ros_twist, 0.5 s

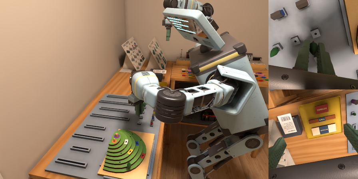R 351 -251 396, 0 0 -100, 0 100 0, 110. L 458 236 85, 1 0 -100, 58 82 0, 15. Base. Camera 288 1016 635, 21 -86 -46, -97 -23 -2

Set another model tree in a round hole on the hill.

right_twist: {linear: {x: 0.000, y: 0.000, z: 0.000}, angular: {x: 0.00, y: 0.00, z: 0.00}}
right_gripper: {position: 0.110}
left_twist: {linear: {x: 0.001, y: 0.217, z: 0.051}, angular: {x: 0.01, y: 0.01, z: 0.00}}
left_gripper: {position: 0.011}
cmd_vel: {linear: {x: 0.000, y: 0.000}, angular: {z: 0.000}}
